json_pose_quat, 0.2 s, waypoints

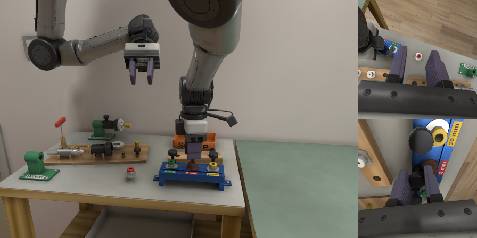R 368 27 83, 0 0 -100, 0 -100 0, 24. L 236 83 282, -6 -74 -67, -100 9 0, 34. Base. Camera 246 -599 385, 12 94 -31, 99 -13 0
{"right": {"position": [0.368, 0.027, 0.083], "rotation": [0.001, -1.000, 0.002, 0.002], "gripper": 0.024}, "left": {"position": [0.236, 0.083, 0.282], "rotation": [0.301, 0.617, -0.673, 0.276], "gripper": 0.034}, "base": [0.000, 0.000, 0.000]}

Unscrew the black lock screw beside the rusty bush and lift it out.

{"right": {"rotation": [0.001, -0.896, -0.444, -0.001], "gripper": 0.014}, "left": {"position": [0.235, 0.083, 0.282], "rotation": [0.296, 0.619, -0.672, 0.277]}}
